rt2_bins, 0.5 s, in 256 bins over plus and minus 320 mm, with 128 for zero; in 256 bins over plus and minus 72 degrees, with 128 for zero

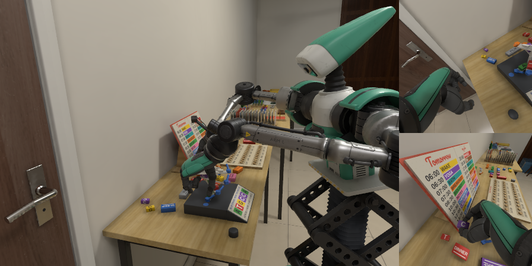R 538 -261 119, 51 -15 -85, -30 -96 -1, 6, tips 15 33 124, 16 62 125, 7 44 66, -10 42 59, -22 41 53. L 539 229 188, -5 -16 -99, -94 35 -1, 25, tips 15 -19 124, 15 -74 125, 6 -44 74, -10 -40 66, -22 -40 59. Base. Camera 540 875 519, -1 -97 -25, -100 2 -4

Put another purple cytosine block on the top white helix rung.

0 128 128 128 128 128 128 255 128 128 128 128 128 128 128 128 128 128 128 128 128 128 128 128 128 128 128 128 128 192 128 128 128 128 128 128 128 128 128 128 128 128 128 128 128 133 172 100
